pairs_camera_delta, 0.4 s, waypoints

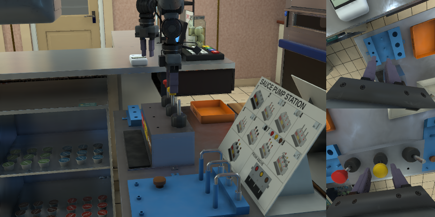R 32 -74 1344, 2 95 31, 15 30 -94, 52. L -68 -243 1688, 2 95 31, 93 10 -35, 26. Base. Camera 561, -2 -95 -31

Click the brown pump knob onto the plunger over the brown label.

R: position x=-3 y=-18 z=-28 | base forward=+0 left=+0 turn_left=+0.0
